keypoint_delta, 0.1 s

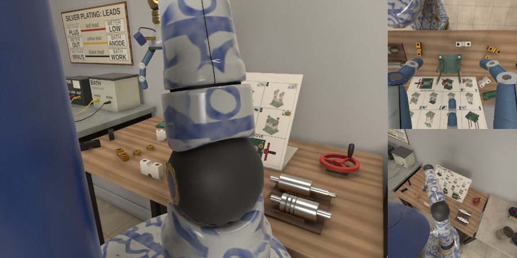R -71 108 682, 1 100 -1, -42 1 91, 120, tips 0 -71 147, 58 33 148, -58 33 148. Base. Camera 383, -1 33 94, 100 4 0

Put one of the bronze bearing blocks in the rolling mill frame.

R456531521460502522537499484t500518501i479488500m521488500 B500500500
